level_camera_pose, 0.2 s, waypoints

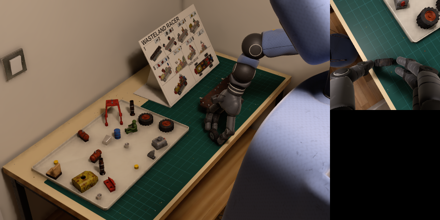R 181 1116 1372, -32 94 -11, -34 -1 94, 59, tips 0 -41 177, 15 40 178, -15 40 178. Base. Camera 1151, -1 59 80, 100 1 0
R545779593468594489466499594059t500500500i500500500m500500500 B500500500

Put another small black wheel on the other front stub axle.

R545779593484599495469500595059
